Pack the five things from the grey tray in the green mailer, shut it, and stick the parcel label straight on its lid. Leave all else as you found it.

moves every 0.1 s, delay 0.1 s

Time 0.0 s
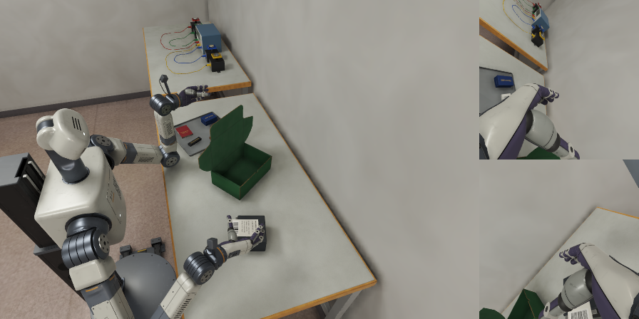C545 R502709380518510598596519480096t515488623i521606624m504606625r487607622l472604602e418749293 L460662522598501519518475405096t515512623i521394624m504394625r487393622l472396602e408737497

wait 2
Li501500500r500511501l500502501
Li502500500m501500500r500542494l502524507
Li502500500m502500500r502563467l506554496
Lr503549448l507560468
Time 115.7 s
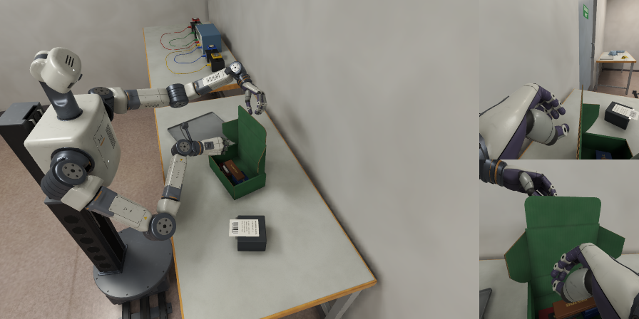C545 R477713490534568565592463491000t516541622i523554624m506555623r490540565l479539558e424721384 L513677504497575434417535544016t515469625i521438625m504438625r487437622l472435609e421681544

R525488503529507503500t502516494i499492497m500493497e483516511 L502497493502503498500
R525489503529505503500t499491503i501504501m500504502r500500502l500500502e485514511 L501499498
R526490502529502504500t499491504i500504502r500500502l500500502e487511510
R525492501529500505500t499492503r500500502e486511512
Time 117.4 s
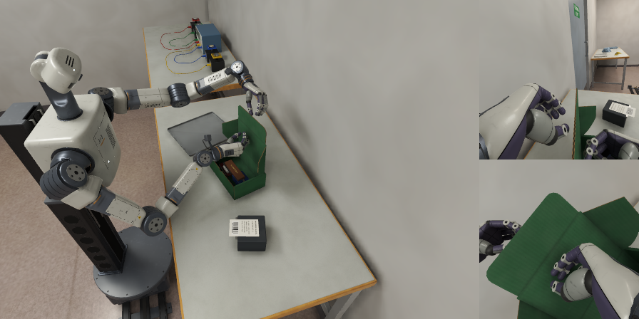C545 R500702494535501594594500465006t515536624i523557626m506557625r490540566l478539560e411731397 L513675498496578438422536550016t515469625i521438625m504438625r487437622l472435609e423679541

R506500503 L486502491503500497500
L482501489506501493500e485513516
L478502487508502490500
Rm500503502 L477505486508502489500t503501500
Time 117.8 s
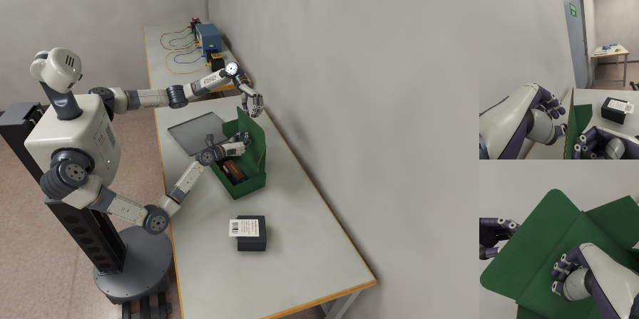C545 R502703495535501594594500465004t515536624i523556626m506555624r490540566l478539560e414729398 L508675495500581442424538553015t512468624i521438625m504438625r487437622l472435609e420683545

Ri501502500 L478509486508502488500
Rm501504502 L479512486509502487500t504502500
L480515487509503487500t505502501
Ri501505501 L481518488508503488500t506503501
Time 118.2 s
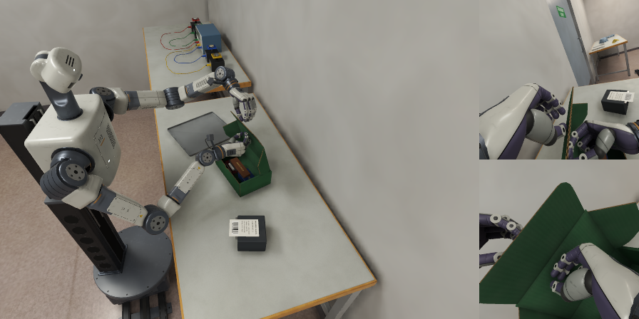C545 R502703495535501594594500465004t515536624i523554624m506557625r490540566l478539560e413730398 L500678491513586451432543559014t512466623i521438625m504438625r487437622l472435609e413689550

L485520490507502489500t506504501
R499499499i501505502 L489520492507502490500t506505501
R487501490i501506502e496505484 L493517494505502493500t506506502
R472505478m500502500e486513471 L496513496503501495500t506506502
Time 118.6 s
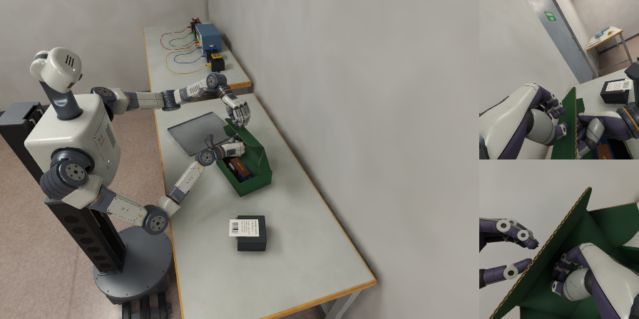C545 R501703495535501594594500465006t515536624i523556625m507558626r490540566l478539560e413730398 L495684488524588459440547565014t514466623i521438625m504438625r487437622l472435609e408694554

R459510466i501502500m500500499e474519459 L498511497502501496500t505506502
R454512460i500498499m500499499e465521457 L498510498503501496500
R457510460i499497500m500498500e465517457 L498514498504501495500t502505501
R466508465i499498500e470512464 L498519498505501493500
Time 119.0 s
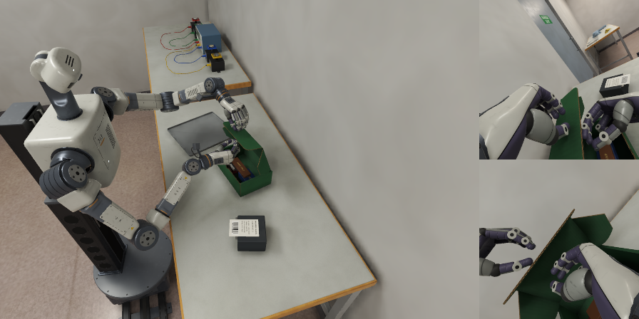C545 R486706483535501594594500465008t515536624i524559625m507558625r490540566l478539560e405735385 L494687487529588462444548568015t517468624i521438625m504438625r487437622l472435609e405696555

R479505478e481507477 L500525500507502490500t501505501
L502526501508503488500
L504523502507502490500t500505501
L505515503504501494500
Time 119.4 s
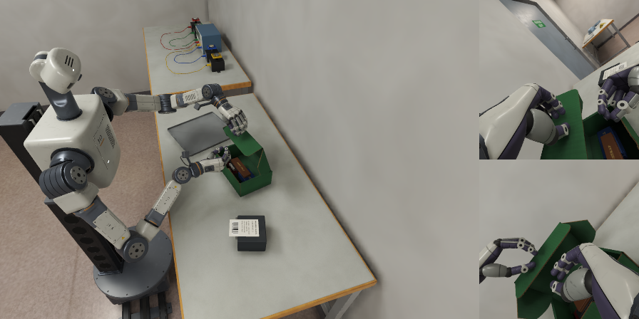C545 R479708475535501594594500465006t515536624i524558626m507557626r490540566l478539560e397739375 L494695487540586469453548574016t517468624i521438625m504438625r487437622l472435609e402700555

L503497502497499504500t499506501
L501480500492497513500
L502469501489496518500
L504469503490497517500t499505501
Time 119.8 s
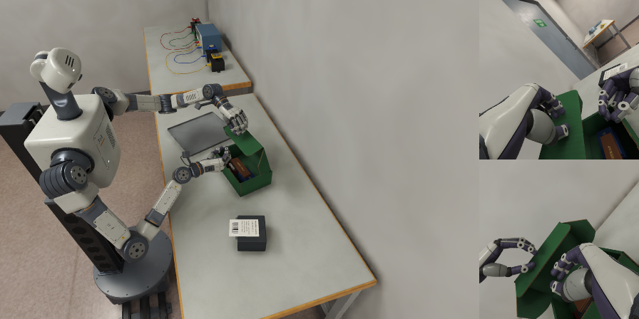C545 R479708475535501594594500465006t515536624i524558626m507557626r490540566l478539560e397739375 L495692487535587466448548571017t516470624i521438625m504438625r487437622l472435609e402700555

L504479503493498511500t499503501
hold
Lt499500500
Lt500499500
